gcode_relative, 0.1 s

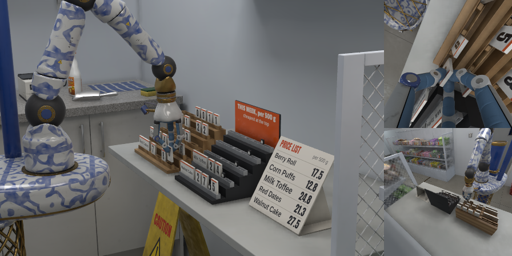R 423 80 79, 5 2 -100, 96 28 6, 0, tips 0 -11 146, 5 5 145, -5 5 145. Base. Camera 193 -1664 571, 16 96 -24, 98 -17 -2

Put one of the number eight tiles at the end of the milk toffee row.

G91 G1 X1.6 Y-11.6 Z8.2 A0.0 B0.0 C0.0 S36.9
